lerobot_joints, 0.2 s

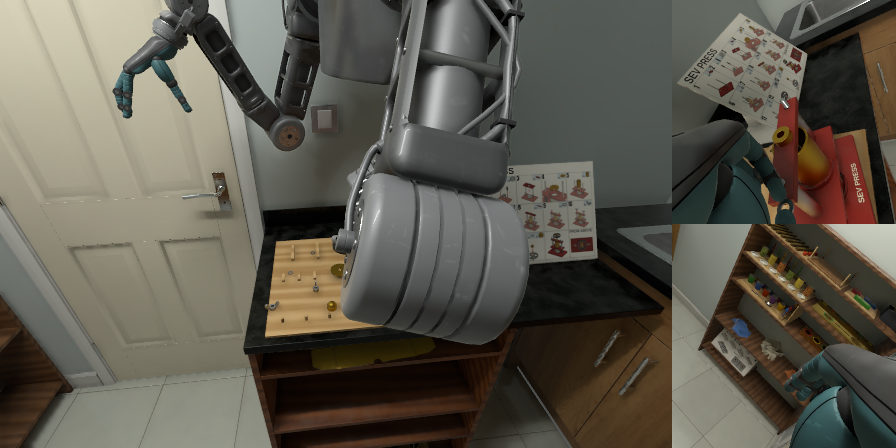R joints 10 11 -9 144 7 -115 16, 412 -206 1342, 0 0 -100, 100 0 0, 96, tips 15 -12 123, 21 106 124, 4 106 125, -13 107 122. L joints 37 41 -124 131 46 -59 -63, -47 111 1050, 0 0 -100, 96 28 0, 3, tips 18 -33 106, 18 -59 108, 6 -44 65, -10 -41 58. Torso joints 683. Base. Camera 295 580 1465, -29 -81 -51, -94 35 -2
{"right_j1.pos": 9.9, "right_j2.pos": 11.4, "right_j3.pos": -8.7, "right_j4.pos": 143.8, "right_j5.pos": 6.7, "right_j6.pos": -115.1, "right_j7.pos": 15.8, "right_grip.pos": 100, "right_thumb_x.pos": 14.9, "right_thumb_y.pos": -12.0, "right_thumb_z.pos": 123.1, "right_index_x.pos": 21.1, "right_index_y.pos": 105.6, "right_index_z.pos": 124.2, "right_middle_x.pos": 3.9, "right_middle_y.pos": 106.3, "right_middle_z.pos": 125.3, "right_ring_x.pos": -12.6, "right_ring_y.pos": 106.7, "right_ring_z.pos": 121.6, "left_j1.pos": 37.1, "left_j2.pos": 40.9, "left_j3.pos": -123.5, "left_j4.pos": 131.3, "left_j5.pos": 45.6, "left_j6.pos": -58.8, "left_j7.pos": -63.0, "left_grip.pos": 3, "left_thumb_x.pos": 18.0, "left_thumb_y.pos": -33.3, "left_thumb_z.pos": 106.2, "left_index_x.pos": 18.5, "left_index_y.pos": -58.6, "left_index_z.pos": 108.2, "left_middle_x.pos": 6.2, "left_middle_y.pos": -43.7, "left_middle_z.pos": 65.0, "left_ring_x.pos": -10.1, "left_ring_y.pos": -41.5, "left_ring_z.pos": 57.7, "t1.pos": 683.4, "forward.pos": 0.0, "left.pos": 0.0, "turn_left.pos": 0.0}

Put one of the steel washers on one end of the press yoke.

{"right_j1.pos": 9.9, "right_j2.pos": 11.4, "right_j3.pos": -8.8, "right_j4.pos": 143.9, "right_j5.pos": 6.6, "right_j6.pos": -115.1, "right_j7.pos": 15.9, "right_grip.pos": 100, "right_thumb_x.pos": 14.9, "right_thumb_y.pos": -12.0, "right_thumb_z.pos": 123.1, "right_index_x.pos": 21.1, "right_index_y.pos": 105.6, "right_index_z.pos": 124.3, "right_middle_x.pos": 3.9, "right_middle_y.pos": 106.3, "right_middle_z.pos": 125.3, "right_ring_x.pos": -12.6, "right_ring_y.pos": 106.7, "right_ring_z.pos": 121.6, "left_j1.pos": 23.9, "left_j2.pos": 49.3, "left_j3.pos": -122.8, "left_j4.pos": 134.3, "left_j5.pos": 23.4, "left_j6.pos": -51.9, "left_j7.pos": -44.9, "left_grip.pos": 0, "left_thumb_x.pos": 18.5, "left_thumb_y.pos": -35.6, "left_thumb_z.pos": 104.1, "left_index_x.pos": 19.3, "left_index_y.pos": -53.5, "left_index_z.pos": 105.7, "left_middle_x.pos": 6.2, "left_middle_y.pos": -43.7, "left_middle_z.pos": 65.0, "left_ring_x.pos": -10.1, "left_ring_y.pos": -41.5, "left_ring_z.pos": 57.6, "t1.pos": 683.4, "forward.pos": 0.0, "left.pos": 0.0, "turn_left.pos": 0.0}
